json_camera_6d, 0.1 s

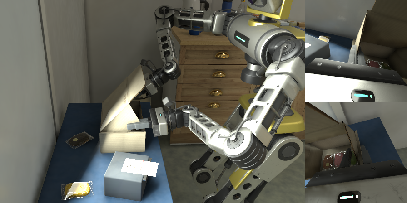R -100 -18 1157, -85 51 15, -12 -46 88, 29. L -76 82 973, -99 14 -6, -12 -46 88, 2. Base. Camera 625, 4 -89 -45
{"right": {"position": [-0.100, -0.018, 1.157], "rotation": [-0.521, -0.725, -0.450, -0.118, -0.461, 0.880], "gripper": 0.029}, "left": {"position": [-0.076, 0.082, 0.973], "rotation": [-0.099, -0.877, -0.470, -0.115, -0.459, 0.881], "gripper": 0.002}, "base": [0.000, 0.000, 0.000]}

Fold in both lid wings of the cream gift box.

{"right": {"position": [-0.099, -0.018, 1.156], "rotation": [-0.522, -0.726, -0.448, -0.118, -0.459, 0.881], "gripper": 0.030}, "left": {"position": [-0.076, 0.083, 0.974], "rotation": [-0.105, -0.876, -0.471, -0.118, -0.460, 0.880], "gripper": 0.000}, "base": [0.000, 0.000, 0.000]}
